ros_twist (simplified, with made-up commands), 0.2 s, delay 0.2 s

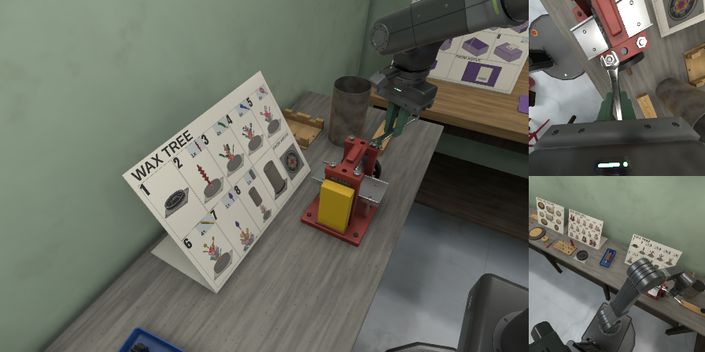R 424 -299 181, 1 0 -100, 93 -36 1, 13. Camera 326 355 626, 42 -59 -69, -84 -54 -5

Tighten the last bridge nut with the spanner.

twist: {linear: {x: -0.038, y: 0.028, z: 0.000}, angular: {x: 0.03, y: 0.02, z: -0.74}}
gripper: {position: 0.000}
